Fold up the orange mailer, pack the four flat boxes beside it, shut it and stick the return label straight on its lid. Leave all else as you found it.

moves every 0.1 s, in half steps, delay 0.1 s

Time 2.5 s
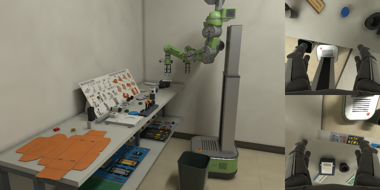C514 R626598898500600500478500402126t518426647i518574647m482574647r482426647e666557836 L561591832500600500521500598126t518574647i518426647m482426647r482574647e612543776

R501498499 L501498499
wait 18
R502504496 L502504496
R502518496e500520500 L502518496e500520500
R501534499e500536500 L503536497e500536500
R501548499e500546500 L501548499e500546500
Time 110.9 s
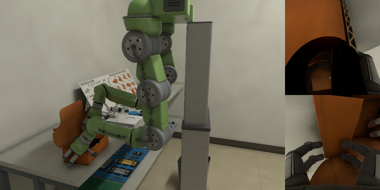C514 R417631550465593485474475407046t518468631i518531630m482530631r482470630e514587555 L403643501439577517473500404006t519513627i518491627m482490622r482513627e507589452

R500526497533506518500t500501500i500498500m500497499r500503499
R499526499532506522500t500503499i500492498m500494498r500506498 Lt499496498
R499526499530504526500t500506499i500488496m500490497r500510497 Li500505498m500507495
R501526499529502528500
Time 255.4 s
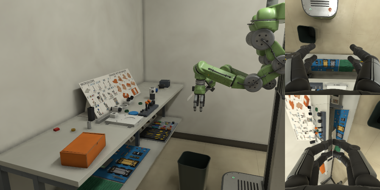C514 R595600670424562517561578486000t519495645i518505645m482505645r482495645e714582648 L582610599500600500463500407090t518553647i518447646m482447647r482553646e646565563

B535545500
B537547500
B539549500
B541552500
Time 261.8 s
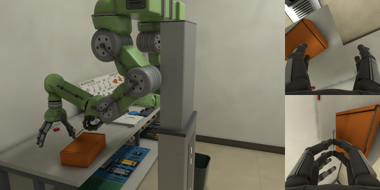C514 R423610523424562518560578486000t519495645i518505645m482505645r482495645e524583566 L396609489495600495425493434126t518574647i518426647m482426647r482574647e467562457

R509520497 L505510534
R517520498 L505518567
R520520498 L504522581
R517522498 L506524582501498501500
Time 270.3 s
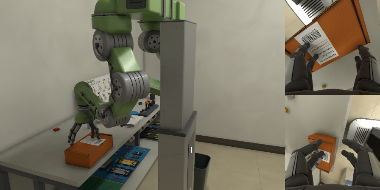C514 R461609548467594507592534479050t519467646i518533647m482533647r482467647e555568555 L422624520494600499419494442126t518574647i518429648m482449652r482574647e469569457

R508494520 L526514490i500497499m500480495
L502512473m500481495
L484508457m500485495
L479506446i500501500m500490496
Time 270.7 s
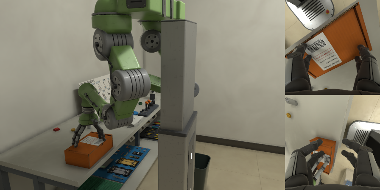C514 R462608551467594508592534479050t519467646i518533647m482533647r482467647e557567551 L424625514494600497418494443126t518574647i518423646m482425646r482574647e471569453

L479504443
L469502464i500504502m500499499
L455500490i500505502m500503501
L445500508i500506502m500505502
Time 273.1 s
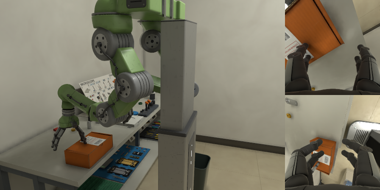C514 R462608551467594508592534479050t519467646i518533647m482533647r482467647e557567552 L403622507494600496418493443126t518574647i518429647m482432648r482574647e465568460

L483434473i500497499m500497499
L479428457m500494498
L475430447m500494498
L475436444
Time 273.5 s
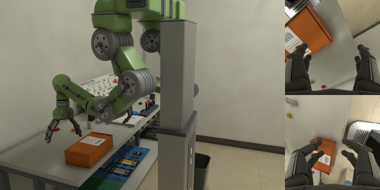C514 R462608551467594508592534479050t519467646i518533647m482533647r482467647e557567552 L398608500494600497418493444126t518574647i518426646m482428647r482574647e464562459

L476442445
L482458457e492488500
L491480478
L496494496
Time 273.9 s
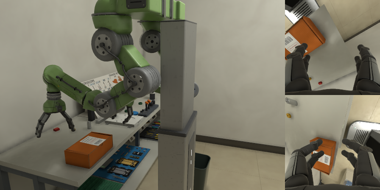C514 R462608551467594508592534479050t519467646i518533647m482533647r482467647e557568552 L394599491494600497418493444126t518574647i518426646m482427647r482574647e463559459

hold
hold
L501500499
hold
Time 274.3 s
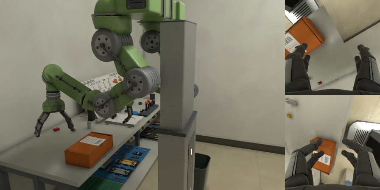C514 R462608551467594508592534479050t519467646i518533647m482533647r482467647e557568552 L394599491494600496418493444126t518574647i518426646m482427647r482574647e463559459

hold
hold
hold
hold
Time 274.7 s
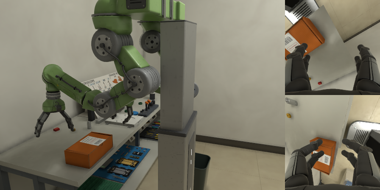C514 R462608551467594508592534479050t519467646i518533647m482533647r482467647e557568552 L394599491494600496418493444126t518574647i518426646m482427647r482574647e463559459

hold
hold
hold
hold
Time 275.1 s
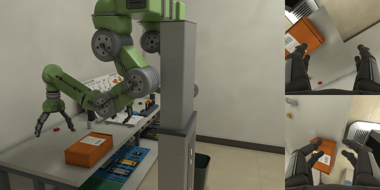C514 R462608551467594508592534479050t519467646i518533647m482533647r482467647e557568552 L394599491494600496418493444126t518574647i518426646m482427647r482574647e463559459

done
